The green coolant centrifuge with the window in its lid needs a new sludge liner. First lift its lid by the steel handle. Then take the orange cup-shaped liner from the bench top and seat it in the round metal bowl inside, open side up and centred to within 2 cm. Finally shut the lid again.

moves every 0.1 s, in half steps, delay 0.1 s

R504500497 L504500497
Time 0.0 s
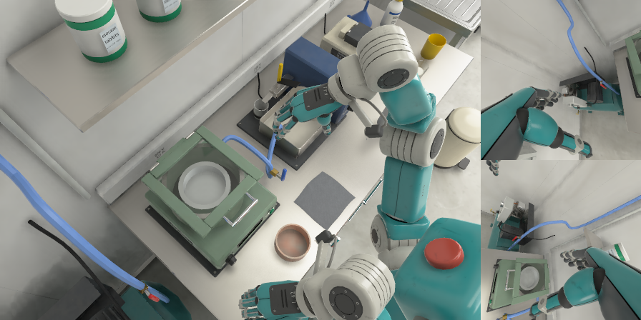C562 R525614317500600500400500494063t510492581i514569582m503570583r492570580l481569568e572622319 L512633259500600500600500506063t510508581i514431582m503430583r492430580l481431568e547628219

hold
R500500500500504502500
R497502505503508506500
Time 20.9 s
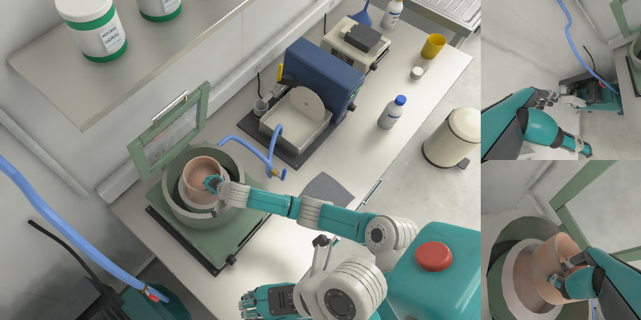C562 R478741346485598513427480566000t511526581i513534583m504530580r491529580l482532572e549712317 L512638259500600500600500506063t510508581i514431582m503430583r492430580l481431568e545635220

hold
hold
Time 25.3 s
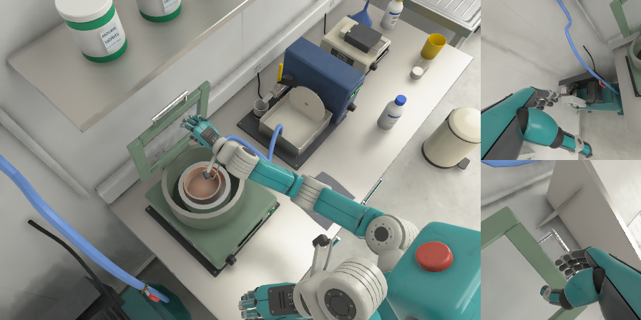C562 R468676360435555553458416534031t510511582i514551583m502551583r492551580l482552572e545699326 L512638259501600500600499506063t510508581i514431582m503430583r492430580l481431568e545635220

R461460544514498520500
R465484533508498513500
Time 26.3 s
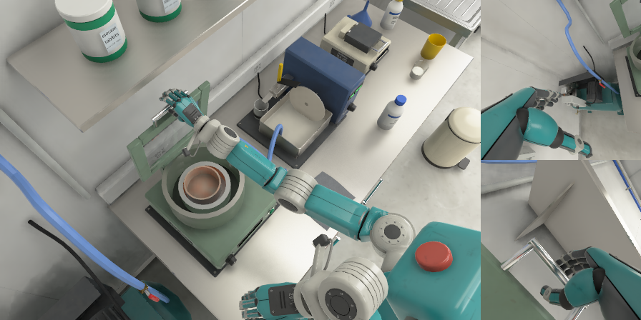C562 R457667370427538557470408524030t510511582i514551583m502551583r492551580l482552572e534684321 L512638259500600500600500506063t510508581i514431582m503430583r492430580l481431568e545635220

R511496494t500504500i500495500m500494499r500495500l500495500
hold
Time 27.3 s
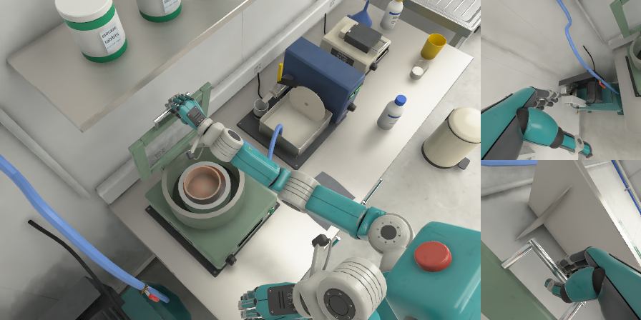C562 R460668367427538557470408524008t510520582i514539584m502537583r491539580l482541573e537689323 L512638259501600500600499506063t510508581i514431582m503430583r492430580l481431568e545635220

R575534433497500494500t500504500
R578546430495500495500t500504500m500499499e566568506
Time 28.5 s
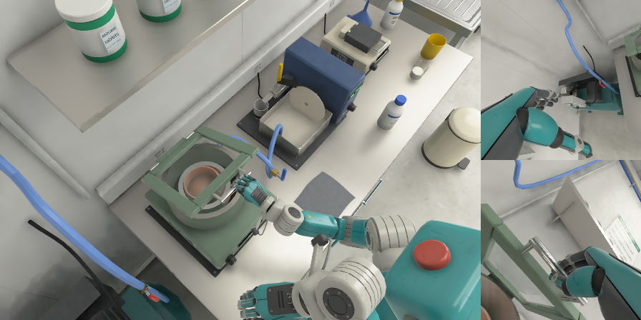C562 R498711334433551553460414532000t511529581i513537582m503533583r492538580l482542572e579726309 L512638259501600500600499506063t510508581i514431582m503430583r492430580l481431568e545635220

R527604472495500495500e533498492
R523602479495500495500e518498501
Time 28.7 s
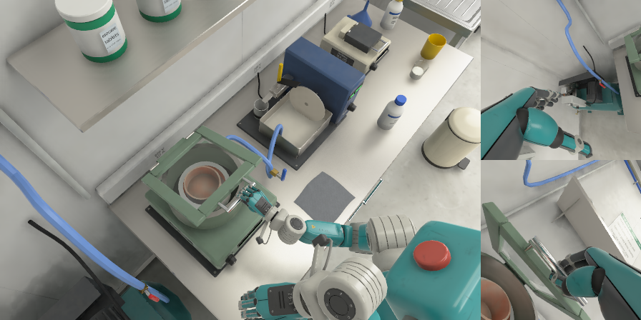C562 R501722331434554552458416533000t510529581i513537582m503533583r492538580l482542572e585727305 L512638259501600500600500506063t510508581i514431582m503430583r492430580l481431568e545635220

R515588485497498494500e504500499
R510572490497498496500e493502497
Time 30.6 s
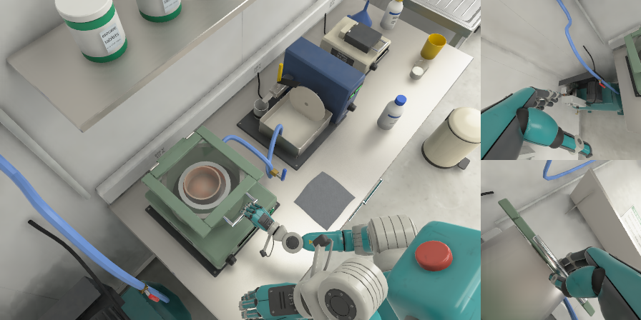C562 R504745329436559550454419536004t510527581i513543583m502539584r492542581l481546573e587727304 L512638259501600500600499506063t510508581i514431582m503430583r492430580l481431568e545635220

R530470476t500479501i500523498m501523496r500519499l501514498e524492510
R543462468i500510499m501513498l501507499e537490503
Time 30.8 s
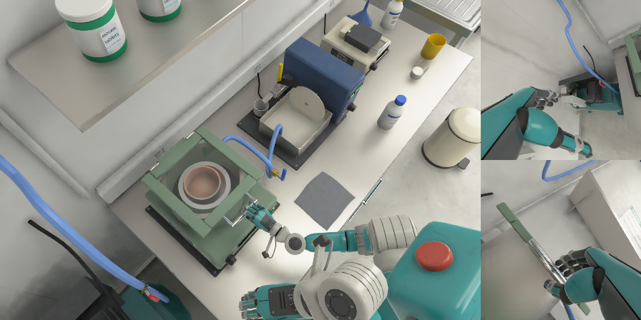C562 R506743327436558550454419536032t510514582i513557583m502555583r492553581l480558572e589726304 L512638259500600500600500506063t510508581i514431582m503430583r492430580l481431568e545635220

R546458465i501498500m500501501r500503500l501500500e542488504
R544458465t500497500m500496502r500498500e538486505
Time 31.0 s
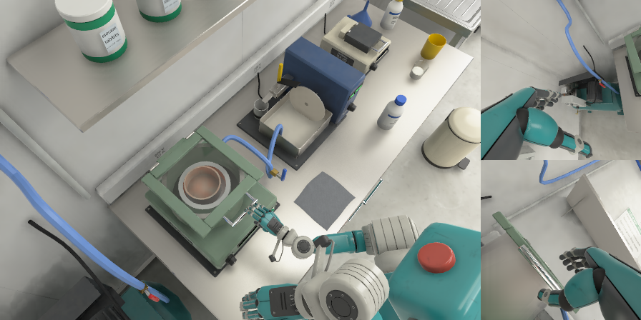C562 R511739323436558550454419536048t510506582i513563582m503562581r492562580l481561571e593725305 L512638259500600500600500506063t510508581i514431582m503430583r492430580l481431568e545635220

R535468471i500496501r500497500e529490501
R525478481
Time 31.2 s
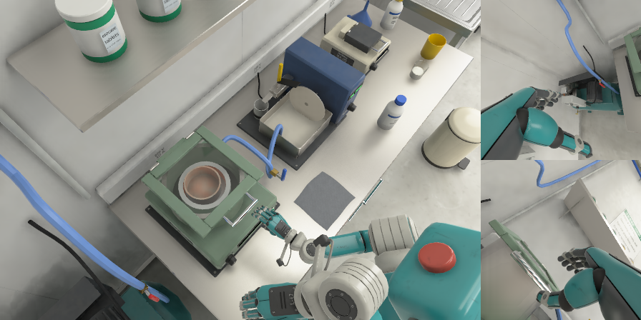C562 R515735320436558550454419536046t510504582i514559582m503559583r492560580l482560571e598724305 L512638259501600500600499506063t510508581i514431582m503430583r492430580l481431568e545635221

R512490490
R505496495
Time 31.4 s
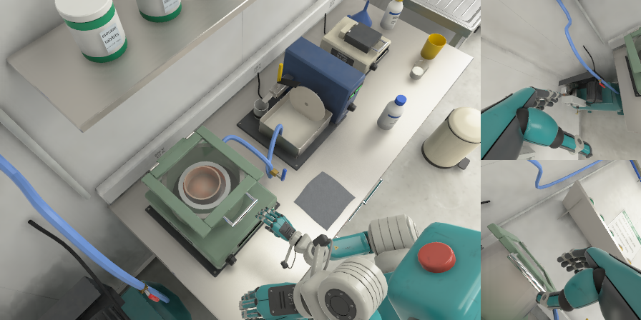C562 R517733318436558550454419536045t510503582i514558583m503558583r492559580l482560571e600723305 L512638259501600500600499506063t510508581i514431582m503430583r492430580l481431568e545635221

hold
hold
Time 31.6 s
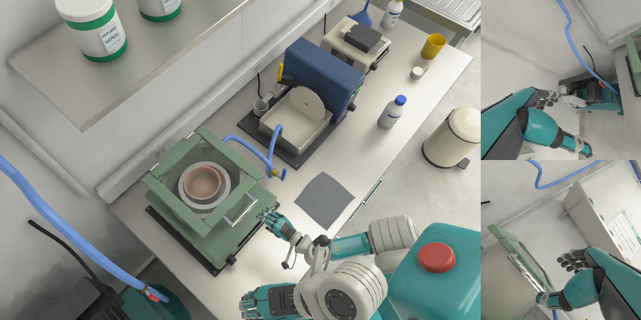C562 R517733318436558550454419536045t510503582i514558583m503558583r492559580l482560571e601723305 L512638259501600500600499506063t510508581i514431582m503430583r492430580l481431568e545635221

hold
hold
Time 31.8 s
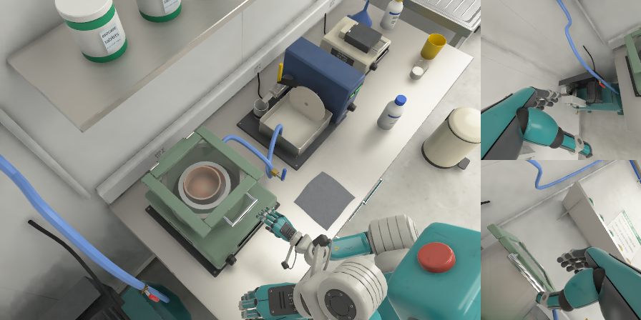C562 R517733318436558550454419536045t510503582i514558583m503558583r492559580l482560571e601723305 L512638259501600500600499506063t510508581i514431582m503430583r492430580l481431568e545635221

R502500498
hold
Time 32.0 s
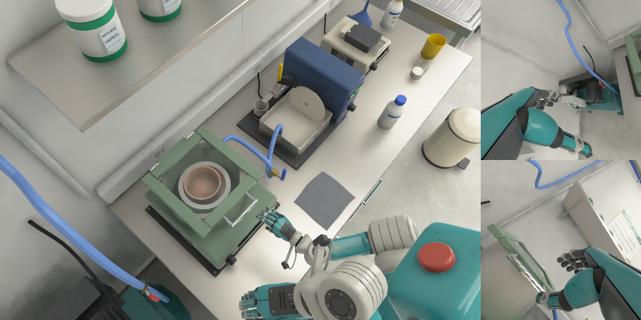C562 R517733318436558550454419536045t510503582i514558583m503558583r492559580l482560571e601723305 L512638259501600500600499506063t510508581i514431582m503430583r492430580l481431568e545635221

hold
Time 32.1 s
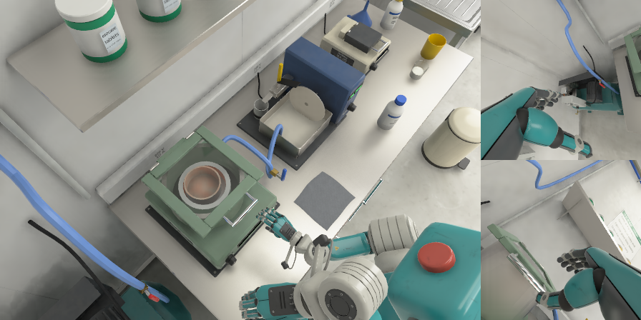C562 R517733318436558550454419536045t510503582i514558583m503558583r492559580l482560571e601723305 L512638259501600500600500506063t510508581i514431582m503430583r492430580l481431568e545635221

hold
hold
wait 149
done
